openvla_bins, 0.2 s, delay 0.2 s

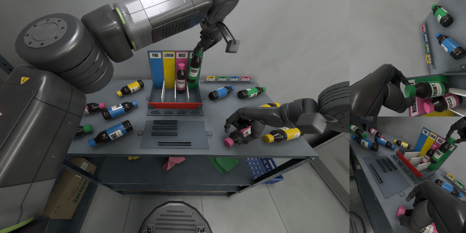R 193 60 379, -23 73 64, -53 -65 55, 21, tips 15 22 124, 15 73 125, 6 43 74, -10 40 66, -21 39 60. L 97 -258 461, -41 14 90, -78 46 -42, 13, tips 16 -28 124, 15 -65 125, 6 -45 62, -10 -43 56, -22 -42 51. Base. Head 2 40. Camera 1290, -1 -67 -74

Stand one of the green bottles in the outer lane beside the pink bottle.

128 128 128 128 128 128 56 128 128 128 128 128 128 128 128 128 128 128 128 128 128 128 128 128 128 128 128 128 0 128 128 128 128 128 128 128 128 128 128 128 128 128 128 128 128 128 128 128 128
